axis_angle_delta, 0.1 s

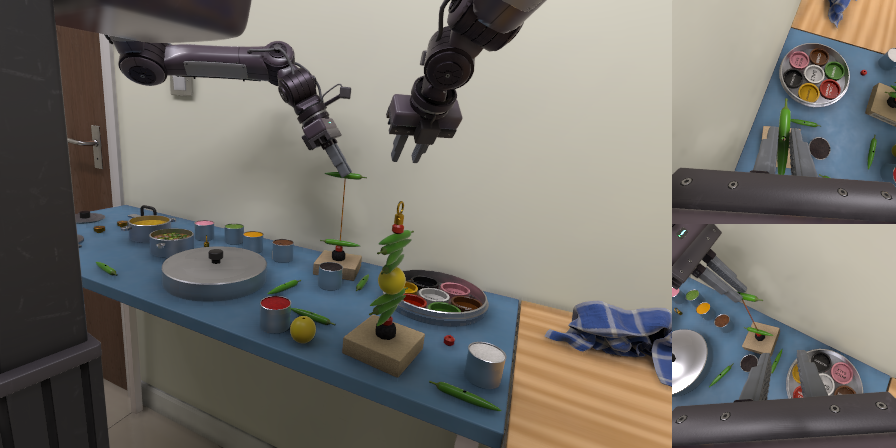R 453 -180 1121, 50 48 -72, 69 -72 0, 29. L 512 -6 1062, 23 -53 -82, -92 -39 -1, 13. Base. Camera -233 -510 1188, 79 55 -27, 59 -81 7

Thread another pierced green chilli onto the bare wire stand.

right position: 0.0 0.0 0.0
left position: 0.0 0.0 -0.6; gripper: 1.0
base: 0.0 0.0 0.0
